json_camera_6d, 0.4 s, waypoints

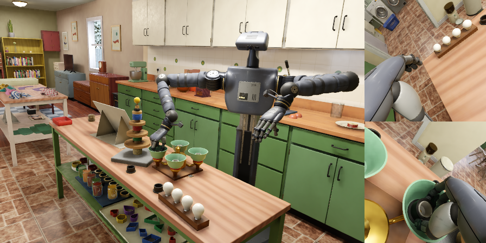R -137 176 1541, -4 97 25, -74 14 -65, 21, tips 15 24 124, 15 76 124, 7 45 63, -11 42 56, -22 42 51. L 354 67 1146, -3 97 25, 82 -12 56, 96, tips 15 22 117, 21 -116 118, 4 -117 119, -12 -117 116, -28 -112 97. Base. Camera 663, 3 -97 -26
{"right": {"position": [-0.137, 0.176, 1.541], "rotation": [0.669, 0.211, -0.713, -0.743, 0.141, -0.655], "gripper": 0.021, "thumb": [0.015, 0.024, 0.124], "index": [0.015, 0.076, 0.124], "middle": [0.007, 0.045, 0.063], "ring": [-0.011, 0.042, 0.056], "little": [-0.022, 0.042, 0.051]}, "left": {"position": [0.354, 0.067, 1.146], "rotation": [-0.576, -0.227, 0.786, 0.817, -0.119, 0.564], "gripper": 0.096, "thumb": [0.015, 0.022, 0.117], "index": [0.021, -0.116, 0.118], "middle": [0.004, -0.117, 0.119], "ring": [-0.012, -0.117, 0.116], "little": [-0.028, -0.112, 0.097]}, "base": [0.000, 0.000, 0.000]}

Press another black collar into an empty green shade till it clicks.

{"right": {"position": [-0.140, 0.173, 1.538], "rotation": [0.669, 0.211, -0.713, -0.742, 0.143, -0.655], "gripper": 0.022, "thumb": [0.015, 0.023, 0.124], "index": [0.015, 0.078, 0.124], "middle": [0.007, 0.045, 0.063], "ring": [-0.011, 0.043, 0.056], "little": [-0.021, 0.042, 0.051]}, "left": {"position": [0.354, 0.067, 1.146], "rotation": [-0.575, -0.227, 0.786, 0.817, -0.120, 0.564], "gripper": 0.096, "thumb": [0.016, 0.022, 0.117], "index": [0.021, -0.116, 0.118], "middle": [0.004, -0.117, 0.119], "ring": [-0.012, -0.117, 0.116], "little": [-0.028, -0.113, 0.095]}, "base": [0.000, 0.000, 0.000]}
